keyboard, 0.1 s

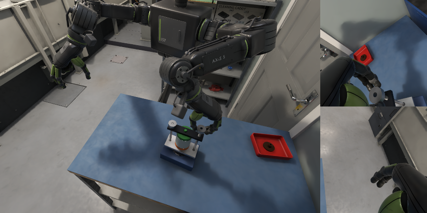R -312 369 466, 0 100 1, -85 1 -53, 75, tips 15 2 125, 24 92 126, 6 91 126, -10 40 66, -22 39 59. L 145 410 281, 1 100 1, -99 1 16, 23, tips 15 -26 124, 24 -63 125, 7 -64 125, -10 -43 56, -22 -42 51. Base. Camera 639, 2 74 67, 100 -2 0

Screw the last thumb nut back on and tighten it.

R> x1 L> f2 x15
